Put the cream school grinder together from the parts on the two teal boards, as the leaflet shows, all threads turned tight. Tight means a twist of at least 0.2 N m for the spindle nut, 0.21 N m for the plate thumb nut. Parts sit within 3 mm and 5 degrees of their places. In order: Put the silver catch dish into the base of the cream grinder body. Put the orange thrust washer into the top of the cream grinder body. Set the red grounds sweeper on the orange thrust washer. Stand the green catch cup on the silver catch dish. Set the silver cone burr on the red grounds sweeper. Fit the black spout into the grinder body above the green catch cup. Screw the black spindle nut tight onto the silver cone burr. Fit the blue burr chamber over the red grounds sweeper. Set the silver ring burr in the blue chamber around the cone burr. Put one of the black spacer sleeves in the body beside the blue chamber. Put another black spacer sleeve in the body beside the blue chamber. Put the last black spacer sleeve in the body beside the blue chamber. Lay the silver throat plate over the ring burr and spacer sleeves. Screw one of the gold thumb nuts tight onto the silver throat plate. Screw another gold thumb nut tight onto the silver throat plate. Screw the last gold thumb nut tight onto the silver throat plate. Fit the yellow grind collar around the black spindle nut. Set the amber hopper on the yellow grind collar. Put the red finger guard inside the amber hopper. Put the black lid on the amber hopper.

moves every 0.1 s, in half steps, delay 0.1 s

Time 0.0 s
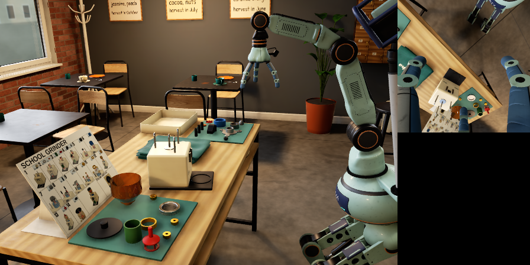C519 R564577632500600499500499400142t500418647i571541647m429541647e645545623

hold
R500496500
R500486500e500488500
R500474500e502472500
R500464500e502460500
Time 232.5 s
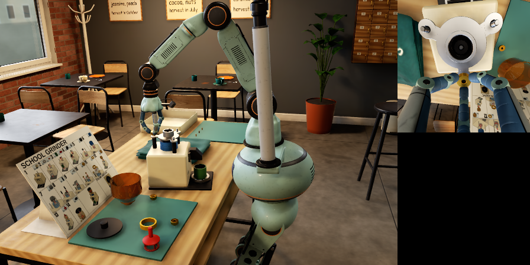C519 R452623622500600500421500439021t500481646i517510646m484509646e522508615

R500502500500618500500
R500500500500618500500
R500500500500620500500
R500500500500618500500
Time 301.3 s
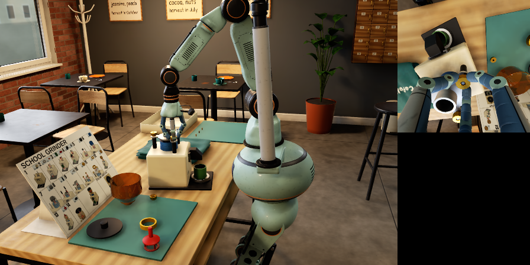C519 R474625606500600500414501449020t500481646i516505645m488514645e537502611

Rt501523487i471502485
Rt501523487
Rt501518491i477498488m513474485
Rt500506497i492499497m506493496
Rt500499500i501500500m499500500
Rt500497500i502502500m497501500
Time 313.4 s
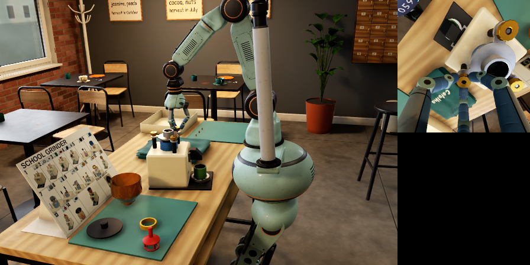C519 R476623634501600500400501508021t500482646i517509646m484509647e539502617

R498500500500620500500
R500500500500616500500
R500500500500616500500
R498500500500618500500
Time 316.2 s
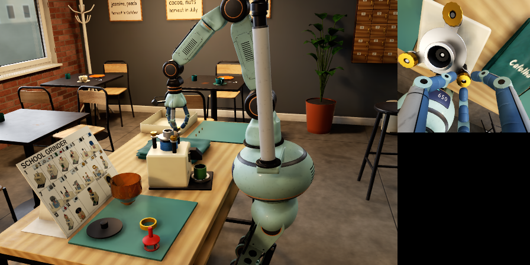C519 R476622634501600499512500599031t500476646i520512647m479512647e539502617

R500500500500384500500
R500500500500382500500
R500500500500382500500
R500500500500382500500
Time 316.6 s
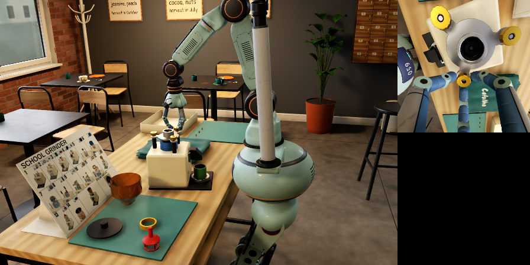C519 R476622634500600500423500564031t500476646i520512647m479512647e539501617

R500500500500382500500
R500500500500384500500
R500500500500384498500
R500500500500382500500
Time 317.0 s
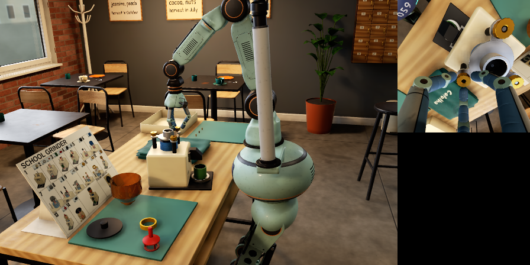C519 R476622634500600500402500480031t500476646i520512647m479512647e539501617

R498500500500382500500
R500500500500382500500
R500500500500382500500
R500500500500384500500
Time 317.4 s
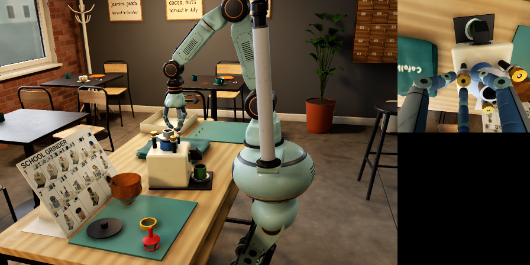C519 R476622634500600500454500411031t500476646i520512647m479512647e539501617

R500500500500382500500
R500500500500384500500
R500500500500382500500
R500500500500380500500
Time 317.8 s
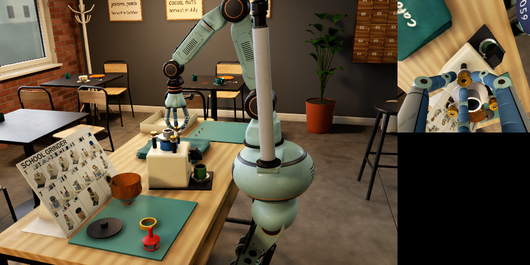C519 R476622634500600499530499404031t500476646i520512647m479512647e539501617

R500500500500382500500
R500500500500410500500t500504500i496497500m506497499
R500502500500456502500
R500504500t500504501i496497500
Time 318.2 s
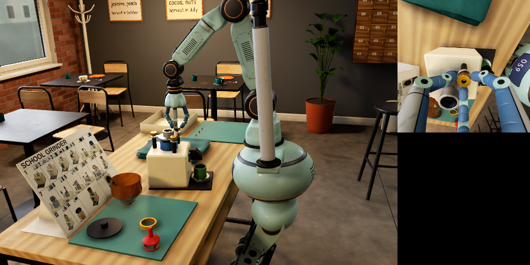C519 R476622634500600499586499449027t500478646i519511647m481510647e539501617

R500502500500500500500t500504500i499500500m500501500
Rt500502499i496498498m504498498
Rt500506496i490495495m510495495
Rt500510495i484491492m516491492
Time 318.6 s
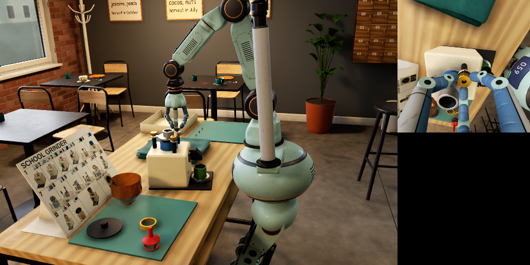C519 R476623633500600499587500451023t500481646i517510646m483509646e539502617

Rt500508496i488493494m513493494
R500500500500508500500t500507497
R500500500500550500500m512495495
R500500500500594500500
R500500500500612500500t500508497i486495494m512494495
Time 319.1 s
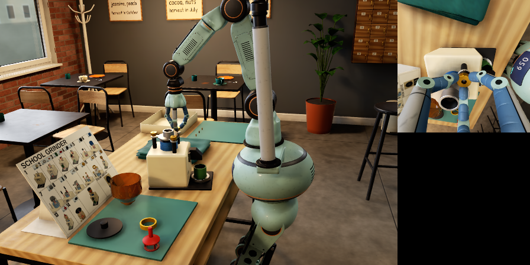C519 R476623633500600499571500429022t500481646i518508646m484509646e539501617

R500500500500616500500t500509496i484494493m513492493
R500500500500618500500t500511495i483494492m515491492
R500502500500618500500i482493491
R500502500500620500500m516491492
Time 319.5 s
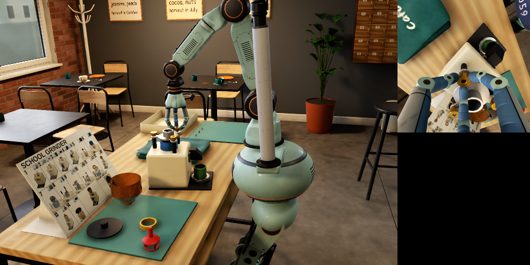C519 R476623634500600500503500400021t500481646i517509646m484509646e539501617

R500500500500618500500
R500500500500618500500
R500500500500618500500
R500502500500618500500
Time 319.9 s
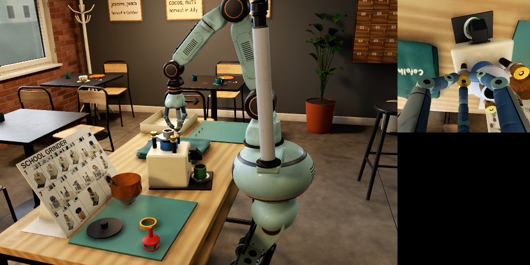C519 R476623634500600500423500436021t500481646i517508646m484509646e539501617

R500502498500618500500
R500500498500616500500
R500500500498618500500
R498502500498618500500
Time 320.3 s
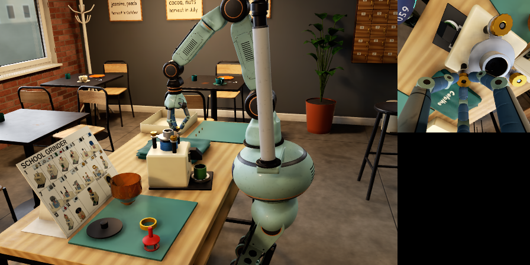C519 R476623634501600500405501530021t500481646i517509646m484508646e539502617

R498502500500618500500
R498500498500618500500i482494492
R498500498500618500500
R498502500500618500500
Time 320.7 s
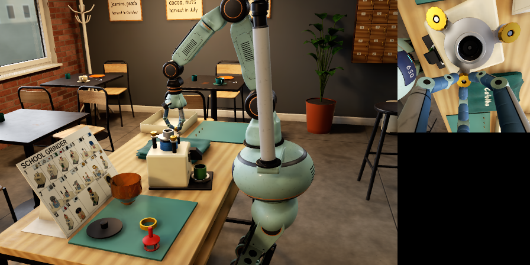C519 R476623634501600499463501593021t500481646i516509646m483508646e538502617

R498502500500618500500
R500500500500618500500
R500502500500618500500m517493491
R498502500502618500500
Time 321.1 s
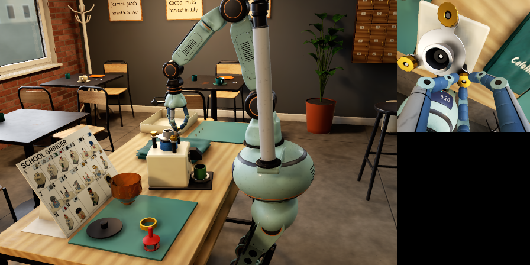C519 R476623633501600499539501592021t500482646i516509646m483508646e538502617

R498502500502618500500
R500502500500618500500
R500500500500610500500t500508497i487495494m513494494
R500500500500568500500t500503499i495498498m504498498
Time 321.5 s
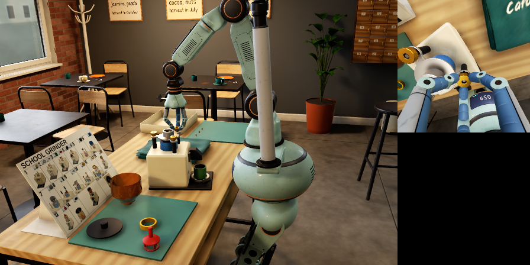C519 R476623633501600499596500527021t500482645i517509647m483509646e538502617

R500502500500524500500t500499500i501501500m499500500
Rt500497500i502502500m497501500
Rt500497500i502502500m497501500
hold
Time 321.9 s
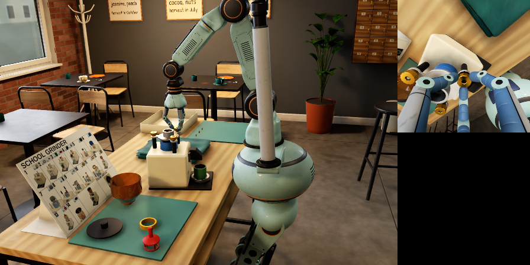C519 R476623633500600499600499496026t500480646i519511647m481510647e538502617

hold
Rt500499500i501501500m499501500
R500498500500492500500t500499500m499501500
R500496500500450500500t500498501
R500494500500406500500
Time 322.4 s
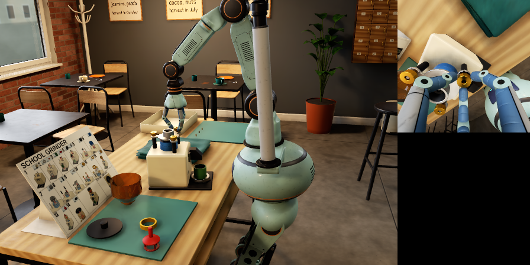C519 R476623633501600499600499499030t500478646i520512647m480511647e538502617

R500496500500386500500m500501500
R500498500500382500500
R500500500500382500500
R500500500498382500500
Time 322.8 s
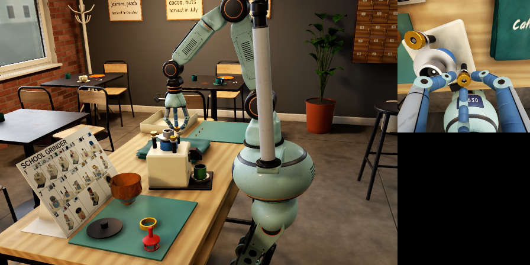C519 R476622633501600499572500570032t500476647i520512647m479512647e539502617

R500500500498384500500
R500500500500382500500
R500500500500382500500
R500500500500382500500
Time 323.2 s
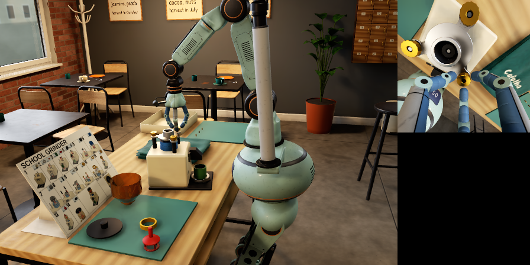C519 R476622633501600500490501600032t500476647i520512647m479512647e539502617

R500500500500382500500
R500500500500382500500
R500500500500382500500
R500500500500382500500
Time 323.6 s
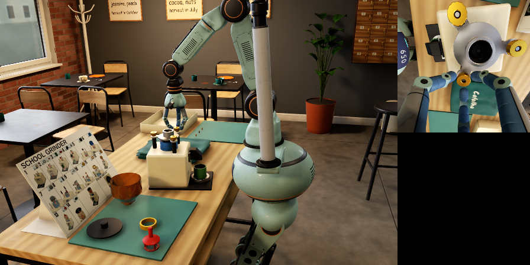C519 R476622633501600500416500555032t500476647i520512647m479512647e539501617

R500500500500384500500
R500500500500382500500
R500500500500382500500
R500502500500382500500
